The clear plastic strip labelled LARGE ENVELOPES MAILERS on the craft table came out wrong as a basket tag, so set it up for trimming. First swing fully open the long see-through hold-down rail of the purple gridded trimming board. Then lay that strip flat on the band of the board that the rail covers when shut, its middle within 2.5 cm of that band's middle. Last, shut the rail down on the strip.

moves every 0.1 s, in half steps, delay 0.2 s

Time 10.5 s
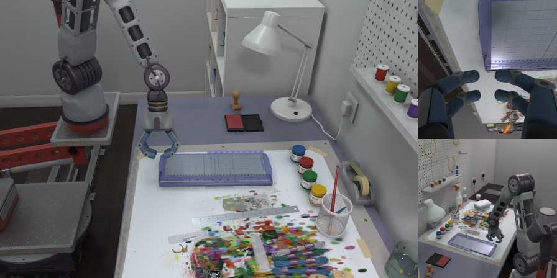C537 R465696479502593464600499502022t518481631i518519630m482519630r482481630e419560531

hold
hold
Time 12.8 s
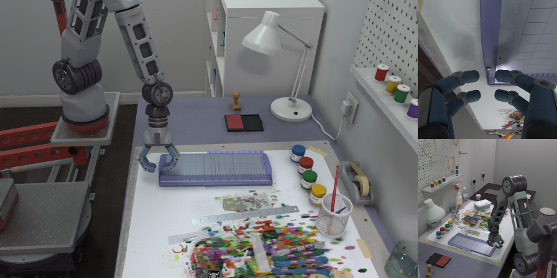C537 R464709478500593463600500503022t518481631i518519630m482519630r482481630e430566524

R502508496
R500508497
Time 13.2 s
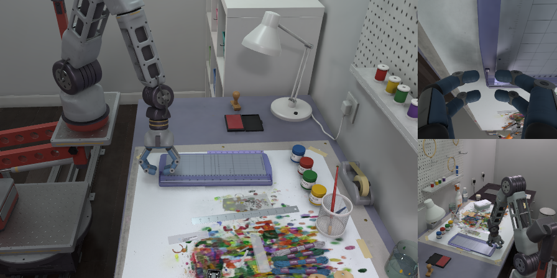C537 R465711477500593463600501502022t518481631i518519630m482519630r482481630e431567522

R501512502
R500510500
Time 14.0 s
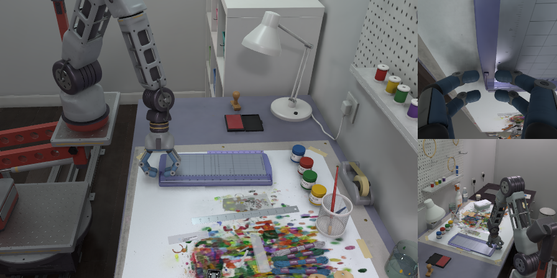C537 R465713477501593464600500502022t518481631i518519630m482519630r482481630e433568521

hold
hold
hold
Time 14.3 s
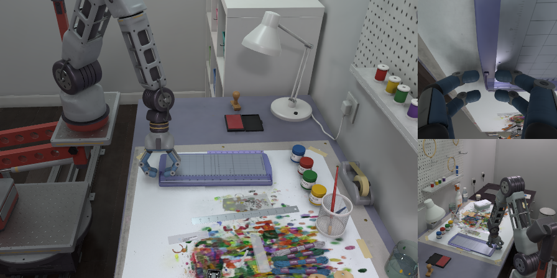C537 R465713477501593464600500502022t518481631i518519630m482519630r482481630e433568521

hold
R500502500t500504500i500497500m500497500r500503500
Rt500505500i500495500m500495500r500505500
hold
R499502498t500503500i500496501m500495500r500505500
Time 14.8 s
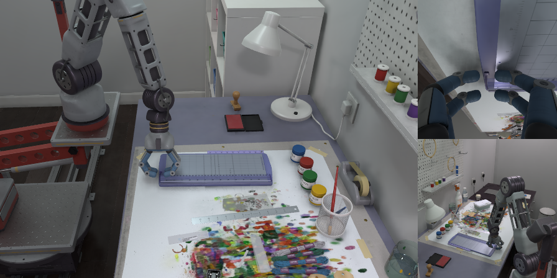C537 R465713477501593464600500502017t518484631i518517630m482517630r482483630e433568521

Rt500503500i500496501m500495500r500505500
Rt500503500i500496501r500505500
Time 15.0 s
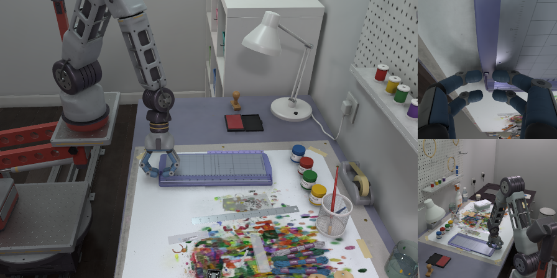C537 R465713477501593464600500502013t518486631i518515630m482515630r482485630e433568521

Rt500503500i500496501m500495500r500505500
Rt500504500i500496501m500495500r500505500
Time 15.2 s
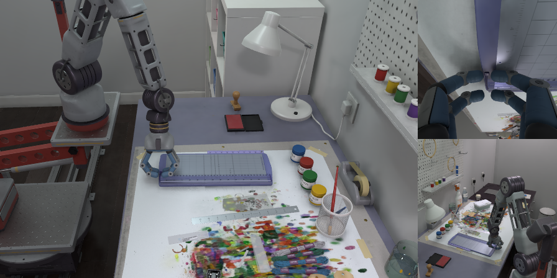C537 R465713477501593464600500502009t518487631i518513630m482512630r482488631e433568521

Rt500504500i500496501r500505500
Rt500499499i500501501m500495500r500505500
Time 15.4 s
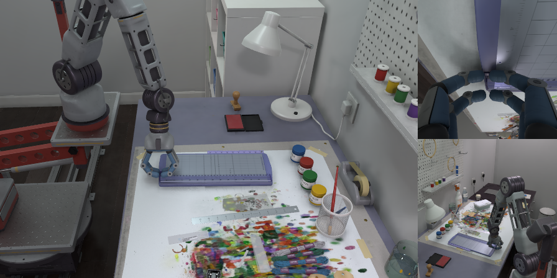C537 R465713477501593464600500502005t518489631i518510630m482510630r482491631e433568521

Rt500501498i500498499m500499499r500502499
R500502500499502498500t500502498i500496498m500497498r500503498
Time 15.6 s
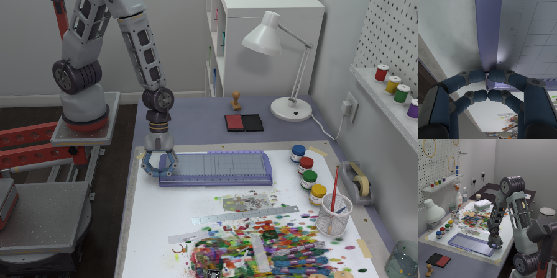C537 R465713477501593464600500502004t518489632i518510630m482507631r482493631e433568521

Rr500502497
R500502500500500500500t500504499i500496499m500496498r500503498
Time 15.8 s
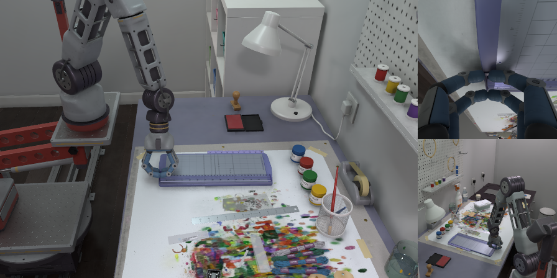C537 R465713477501593464600500502004t518489630i518509630m482507631r482494631e433568521

R500500500
R500498500
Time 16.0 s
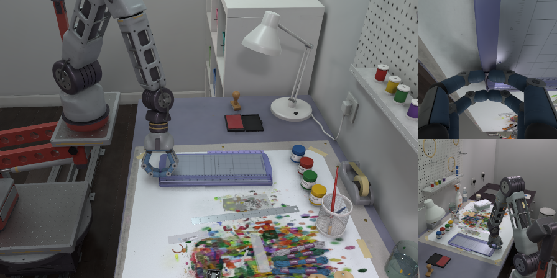C537 R465713477501593463600500502004t518489630i518509630m482507630r482494630e433568521

R502492499
R502484499
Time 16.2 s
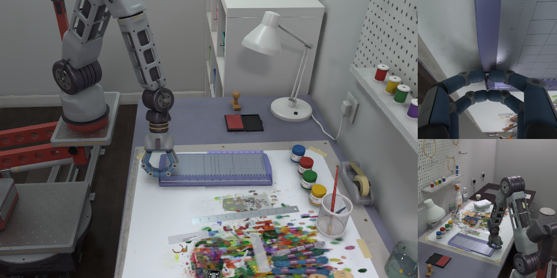C537 R465713477501593464600500502004t518490631i518510630m482506630r482494630e433568521

R500478497i500495498r500504498
R501476494i500496499m500498499r500503499
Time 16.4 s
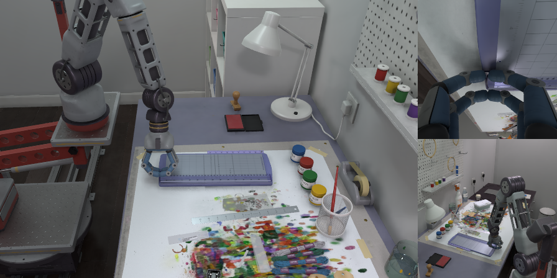C537 R465712477501593464600500502003t518491631i518509630m482506630r482494630e433568521

R500476493
R500478490
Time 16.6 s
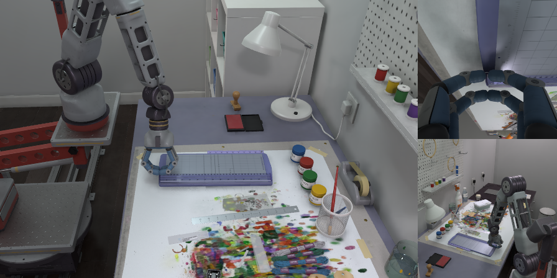C537 R465710476501593464600500502002t518491631i518509631m482506630r482494630e431567522

R500482490i500496498
R500486490
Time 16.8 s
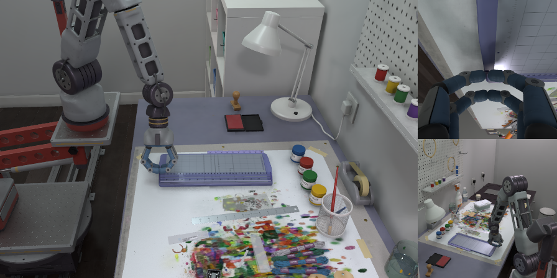C537 R465707476501593464600500502002t518491631i518509631m482507630r482494630e429566523

hold
hold
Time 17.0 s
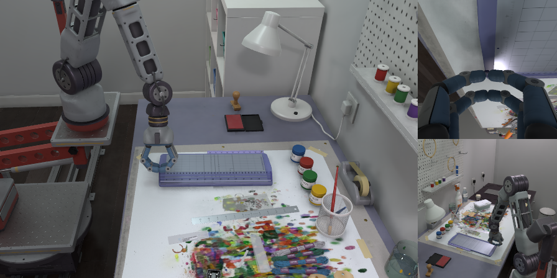C537 R465706475501593464600500502002t518491631i518509631m482507630r482494630e428565524

R500500500
hold
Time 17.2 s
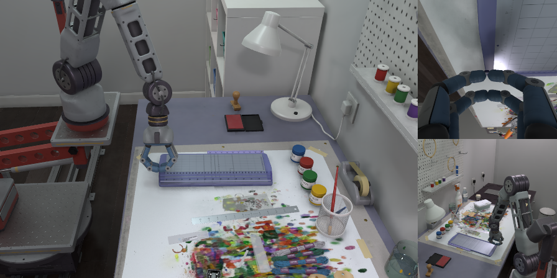C537 R465705474501593464600500502002t518491631i518509631m482507630r482494630e427565524

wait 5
R500500503t500501499i500498498m500499499r500501499
Rt500499500i500499500m500499500r500501500
R500500503500498500500i500501500m500501500r500499500
R499500506t500499500
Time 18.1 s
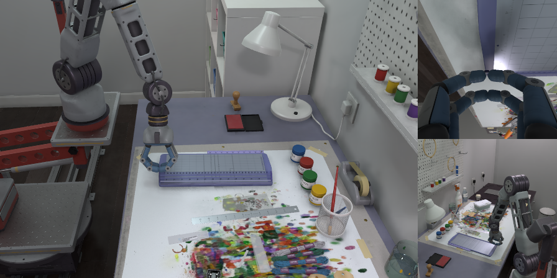C537 R465705474501593464600500502002t518491631i518509631m482507630r482494630e427565524

R501498512t500498500i500502500m500501500r500498500
R508496514i500502500m500502500
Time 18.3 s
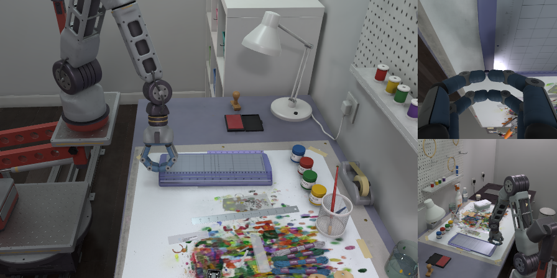C537 R465705474501593464600500502003t518490631i518509631m482507630r482493631e427565524

R526494516t500495500i500505500m500506500r500493500
R548496515t500493500i500508500m500509500r500490500
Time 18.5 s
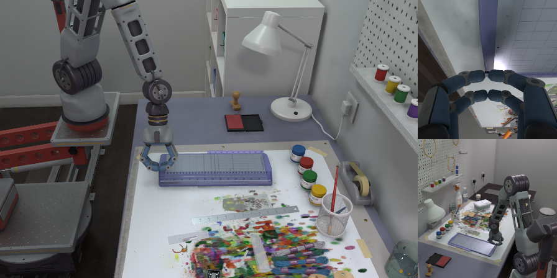C537 R465705476501593464600500503004t518489631i518510631m482508630r482493631e427564525

R574504510t500490500i500510499m500512500r500488500
R594514503t500489500i500511499m500512500r500488500
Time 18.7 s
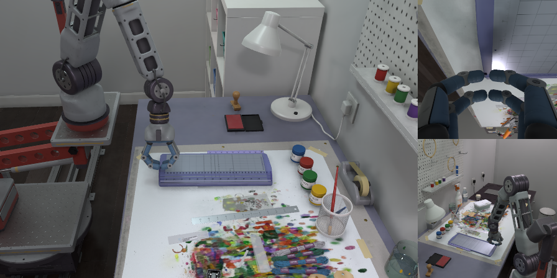C537 R467704477501593464600500503008t518488631i518511631m482510630r482491631e427564526

R606522499i500509500m500510500r500491500
R608524498i500506500r500494500
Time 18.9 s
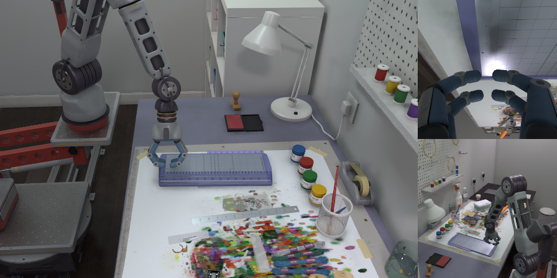C537 R473704478501593464600500503019t518482631i518517631m482516630r482484631e431566526

R604524496
R595524495
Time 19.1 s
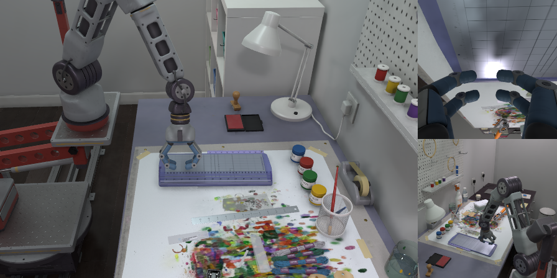C537 R484707478501593464600500503032t518475631i518523631m482523630r482477631e438569525

R579518492
R563512491
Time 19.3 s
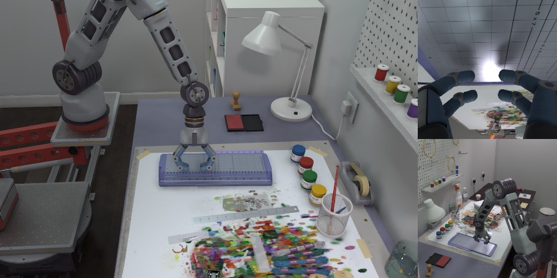C537 R495709478501593464600500503035t518474631i518526631m482525630r482475631e445574524

R542506487
R525502484
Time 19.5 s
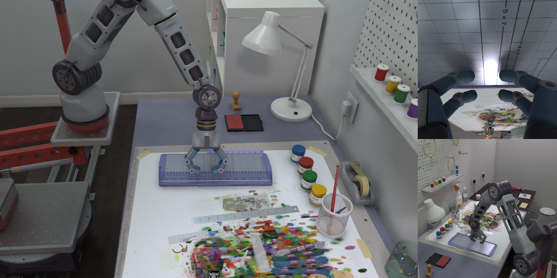C537 R503711477501593464600501503036t518474631i518526631m482526630r482475631e451578523

R511492482
R504484482
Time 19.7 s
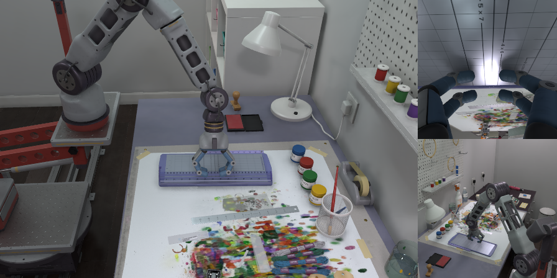C537 R509712475501593464600500503036t518474631i518526631m482526630r482474631e454581522

R500478480
R499478478
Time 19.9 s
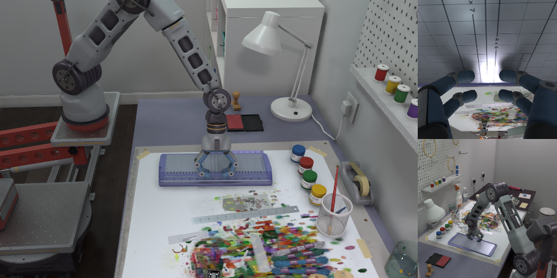C537 R510711474501593464600500503036t518474631i518526631m482526630r482474631e454581522

R500482476
R500486476
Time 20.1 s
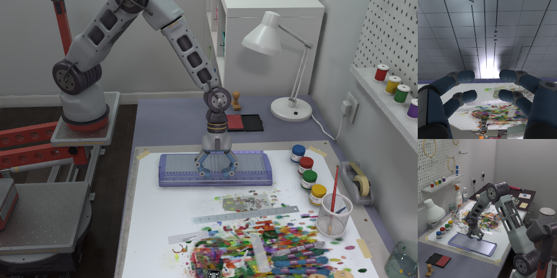C537 R510709472501593464600500503036t518474631i518526631m482526630r482474631e453580521

R501492477t500501499
R500496480
